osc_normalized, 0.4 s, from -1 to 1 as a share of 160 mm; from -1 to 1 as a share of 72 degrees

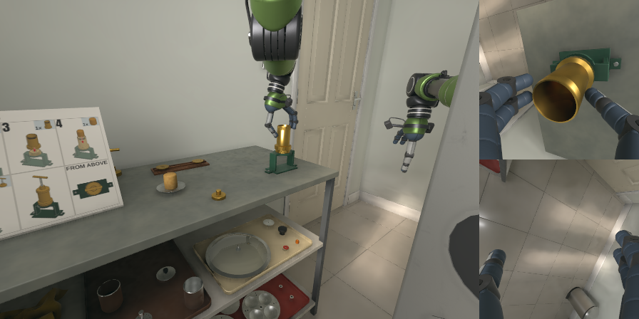R 445 -428 873, 39 -22 -89, 74 -51 45, 126, tips 0 -75 146, 12 74 147, -12 74 147. L 620 -46 945, 8 -36 -93, -18 91 -37, 62, tips 0 40 145, 12 -39 146, -12 -39 147. Base. Camera -187 296 1093, 93 -19 -30, -20 -98 0

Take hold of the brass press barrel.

[0.000, 0.000, 0.000, 0.000, 0.000, 0.000, -1.00, 0.000, 0.000, 0.000, 0.000, 0.000, 0.000, 0.000, 0.000, 0.000, -0.008, -0.015, 0.001, 0.001, -0.002, 0.686, 0.01, 0.000, 0.000, 0.000, 0.000, 0.000, 0.000, 0.000, 0.000, 0.000, 0.000, 0.000, 0.000]
